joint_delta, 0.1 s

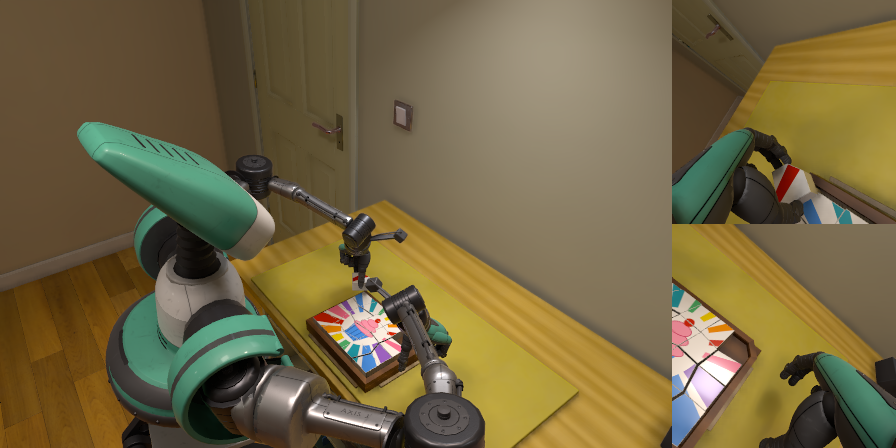R joints 110 54 -111 127 65 -65 69, 428 -116 117, -15 -2 -99, 97 19 -15, 75, tips 15 2 124, 24 92 125, 6 91 125, -10 41 65, -22 39 59. L joints 94 47 -97 114 65 -105 131, 454 197 102, -6 -10 -99, -40 -91 11, 44, tips 15 -17 125, 24 -75 125, 7 -76 125, -10 -41 60, -22 -40 55. Torso joints 283. Base. Camera -35 -703 947, 35 76 -55, 90 -43 -2

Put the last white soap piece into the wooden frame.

R535639469553460530431501t500500500i500500500m500500500r500500500l500500500 L498429504479492543417485t500495500i500501500m500503499r500500500l500500500 T501 B500500500
